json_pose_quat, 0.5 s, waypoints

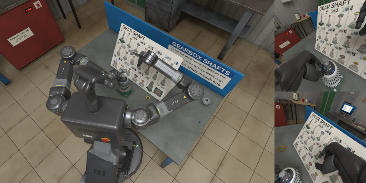R 460 -141 1055, 1 34 -94, 100 0 1, 8, tips 15 31 125, 15 63 125, 7 44 75, -10 40 66, -21 39 60. L 373 -16 955, 17 -30 -94, -86 -51 0, 2, tips 15 -35 124, 16 -60 126, 7 -44 67, -10 -42 59, -21 -40 54. Base. Camera -265 -270 1924, 50 10 -86, 18 -98 -1
{"right": {"position": [0.460, -0.141, 1.055], "rotation": [0.122, -0.696, -0.697, -0.126], "gripper": 0.008, "thumb": [0.015, 0.031, 0.125], "index": [0.015, 0.063, 0.125], "middle": [0.007, 0.044, 0.075], "ring": [-0.010, 0.040, 0.066], "little": [-0.021, 0.039, 0.060]}, "left": {"position": [0.373, -0.016, 0.955], "rotation": [0.087, 0.855, -0.490, 0.149], "gripper": 0.002, "thumb": [0.015, -0.035, 0.124], "index": [0.016, -0.060, 0.126], "middle": [0.007, -0.044, 0.067], "ring": [-0.010, -0.042, 0.059], "little": [-0.021, -0.040, 0.054]}, "base": [0.000, 0.000, 0.000]}

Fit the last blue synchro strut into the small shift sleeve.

{"right": {"thumb": [0.014, 0.031, 0.125], "ring": [-0.010, 0.040, 0.065]}, "left": {"position": [0.373, -0.017, 0.955], "gripper": 0.006, "thumb": [0.015, -0.032, 0.124], "index": [0.016, -0.063, 0.126], "middle": [0.007, -0.044, 0.069], "ring": [-0.010, -0.042, 0.061], "little": [-0.021, -0.039, 0.058]}}
